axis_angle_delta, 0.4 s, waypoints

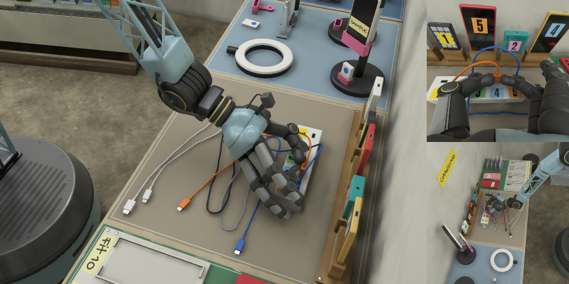R 999 -29 63, 89 -8 -44, -8 -100 2, 9, tips 0 -18 159, 30 95 176, 0 14 161, -30 95 176. Camera 1022 -598 721, -23 64 -73, 94 33 -1

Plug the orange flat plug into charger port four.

position: 0.0 0.0 -0.8; rotation: -0.05 1.00 -0.07 0.2; gripper: 0.0; thumb: 0.0 2.2 -1.6; index: 0.0 0.1 0.0; middle: 0.0 -3.5 -2.6; ring: 0.0 0.0 0.0
